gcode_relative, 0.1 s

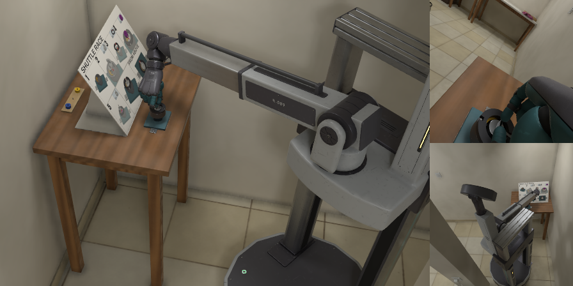R 162 -673 64, 0 14 -99, 86 50 7, 0, tips 18 36 104, 19 60 103, 7 33 70, -8 28 64, -17 31 57. Base. Camera 1119 517 1377, -52 -49 -70, -72 69 6

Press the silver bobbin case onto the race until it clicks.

G91 G1 X0.3 Y0.2 Z0.8
M100 (thumb) -0.3 -1.5 0.6
M100 (index) -0.6 1.8 0.1
